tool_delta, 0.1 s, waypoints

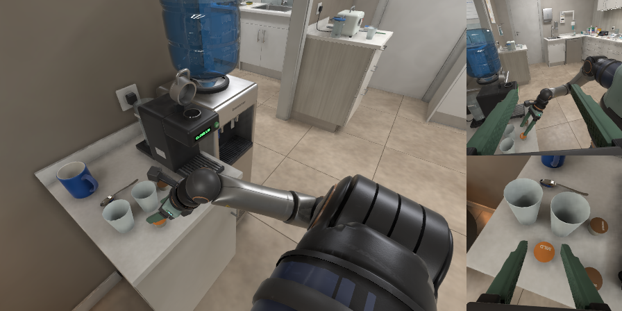R -201 499 340, -62 74 25, 37 0 93, 50. L -311 79 52, 74 16 65, 66 -1 -75, 80. Camera 1371, 0 66 75, 100 0 0

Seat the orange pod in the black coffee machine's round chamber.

R497500503500500501500 L500500500
